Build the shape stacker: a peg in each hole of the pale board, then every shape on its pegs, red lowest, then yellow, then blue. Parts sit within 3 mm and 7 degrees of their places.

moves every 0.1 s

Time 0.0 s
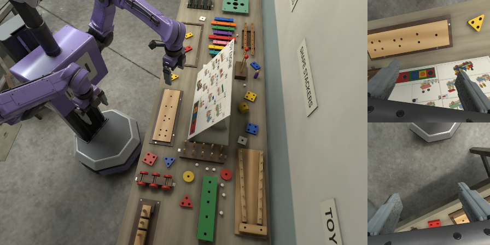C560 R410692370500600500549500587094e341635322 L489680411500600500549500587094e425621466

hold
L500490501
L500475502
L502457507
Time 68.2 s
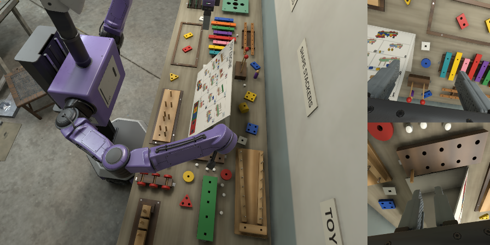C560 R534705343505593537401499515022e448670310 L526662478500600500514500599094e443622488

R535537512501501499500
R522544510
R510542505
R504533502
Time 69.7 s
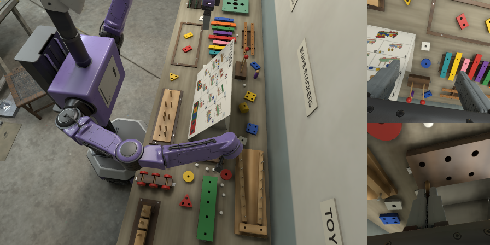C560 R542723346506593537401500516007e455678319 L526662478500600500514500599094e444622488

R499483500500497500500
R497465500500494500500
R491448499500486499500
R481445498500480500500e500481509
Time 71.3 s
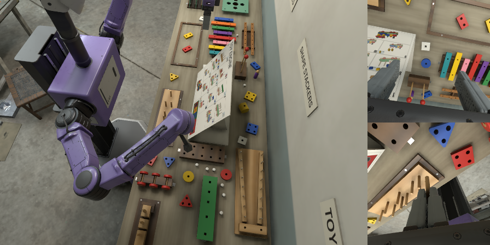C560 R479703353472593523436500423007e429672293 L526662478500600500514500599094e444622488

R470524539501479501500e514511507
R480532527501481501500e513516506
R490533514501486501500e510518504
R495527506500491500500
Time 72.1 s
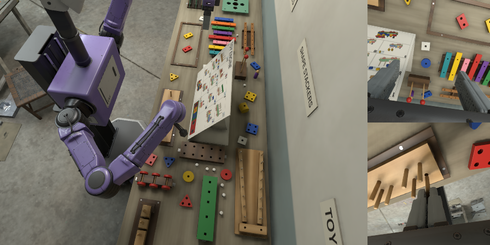C560 R471717364466593514461500408007e434680295 L526662478500600500514500599094e443621488

hold
R500500500
R501502500
R501504500
R501505500
R500506500
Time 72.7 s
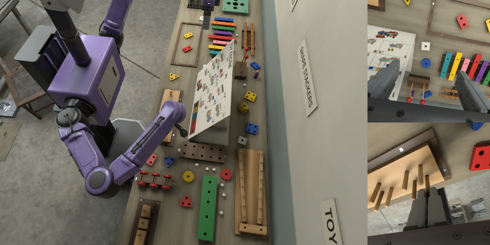C560 R471719364465593514461500408007e434680295 L526662478500600500514500599094e443621488

R500506500
R500507500
R500507500
R500507500
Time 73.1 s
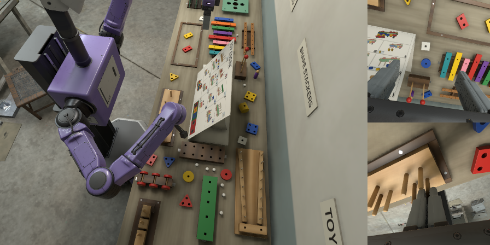C560 R471721364465593514461500408007e434681295 L526662478500600500514500599094e443621488

R500506500
R500505500
hold
hold
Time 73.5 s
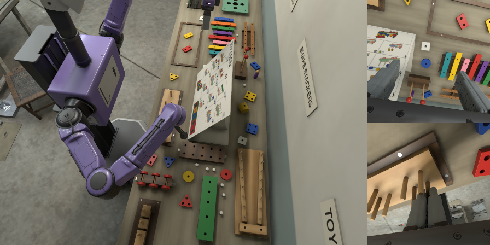C560 R471723364465593514461500408007e434682295 L526662478500600500514500599094e443621488

hold
R500500500500500500510
hold
hold
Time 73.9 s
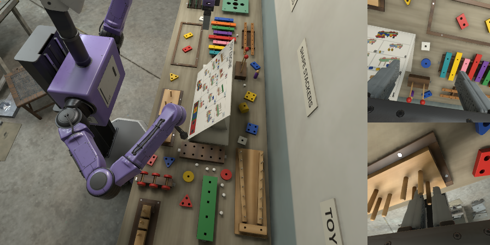C560 R471723364465593514461500408017e434682295 L526662478500600500514500599094e443621488

hold
hold
hold
R502484496499504498500
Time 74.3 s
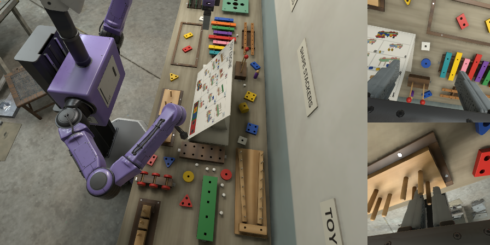C560 R471723364465593514460500408017e434682295 L526662478500600500514500599094e443621488

R505469490499508497500
R511462473498513495500
R518468456497516495500e476487487
R524479441496518494500e475494487
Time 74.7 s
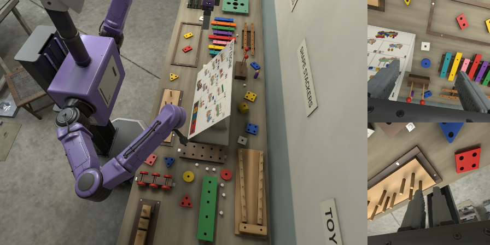C560 R476710353474595517445500416017e428676292 L526662478500600499514501599094e443622488

R527490434496519495500e475501487
R529500431495520494500e478503489
R529507430493519493500e482507491
R528510429492518493500e488507494
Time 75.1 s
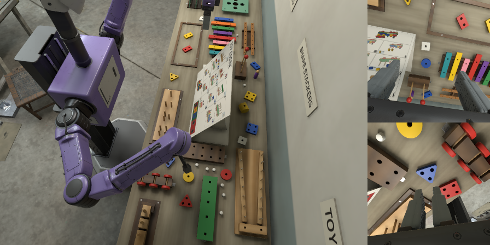C560 R485710331484597517428500430017e420677288 L526662478500600500514500599094e444622488

R527511428491517494500e492507496
R527512428491516494500e497506498
R527515429491515494500e499508499
R524522436491515494500e500510499
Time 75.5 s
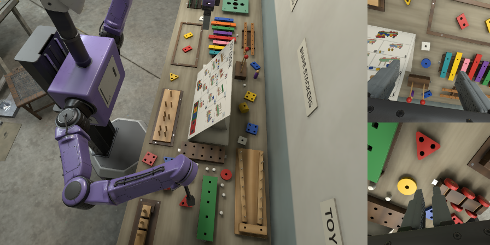C560 R497715301495600508414500449017e418680287 L526662478500600500514500599094e444622488

R520529446491515495500
R513533464493512497500
R507530481495508498500
R503520493497504499500
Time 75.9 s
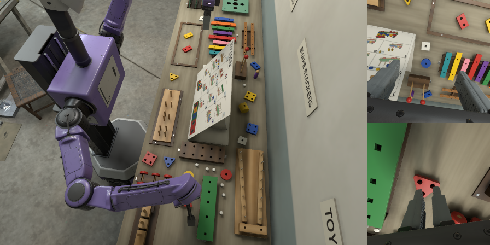C560 R501726289499600501408500462017e419683286 L526662478500600500514500599094e443621488

hold
hold
R500501501500500499500
hold
